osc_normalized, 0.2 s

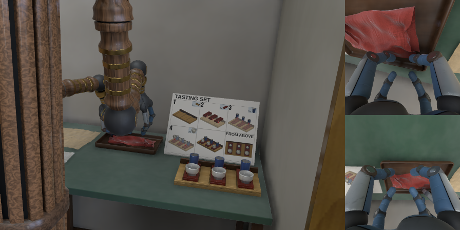R 622 -188 118, 14 0 -99, 70 71 10, 66, tips 0 -43 179, 43 0 179, 0 42 179, -42 0 178. L 784 -44 39, 29 -29 -91, -65 64 -41, 59, tips 0 39 178, 40 0 179, 0 -40 179, -40 0 179. Base. Camera -776 -558 617, 95 14 -28, 17 -98 6

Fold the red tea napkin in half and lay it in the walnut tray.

[0.000, 0.000, 0.000, 0.000, 0.000, 0.000, 0.33, 0.000, 0.000, 0.000, 0.000, 0.000, 0.000, 0.000, 0.000, 0.000, 0.000, 0.000, 0.000, -0.035, -0.001, -0.008, 0.000, 0.000, 0.000, 0.38, 0.000, 0.000, 0.000, 0.000, 0.000, 0.000, 0.000, 0.000, 0.000, 0.000, 0.000, 0.000, 0.000, 0.000, 0.000]
